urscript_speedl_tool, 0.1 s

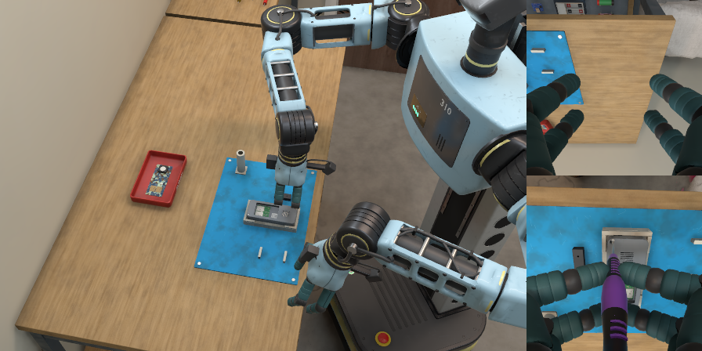R 59 1057 772, -2 100 -1, -15 -1 -99, 3, tips 18 -10 107, 19 9 108, -19 5 109, -19 -5 109. L 78 957 497, -34 94 7, -19 0 -98, 58, tips 19 37 131, 19 -36 131, -19 -37 131, -19 36 131. Base. Camera 1135, 0 79 62, 100 0 0

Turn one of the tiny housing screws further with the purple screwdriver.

speedl(in_tool([0.000, 0.000, 0.000, 0.00, 0.00, 0.00]), a=5) # right
rq_move(255) # right
set_thumb([0.000, 0.000, 0.000]) # right
set_index([0.000, 0.000, 0.000]) # right
set_middle([0.000, 0.000, 0.000]) # right
set_ring([0.000, 0.000, 0.000]) # right
speedl(in_tool([0.000, 0.000, 0.000, 0.00, 0.00, 0.00]), a=5) # left
rq_move(123) # left
set_thumb([0.000, 0.000, 0.000]) # left
set_index([0.000, 0.000, 0.000]) # left
set_middle([0.000, 0.000, 0.000]) # left
set_ring([0.000, 0.000, 0.000]) # left
set_base([0.000, 0.000, 0.00])
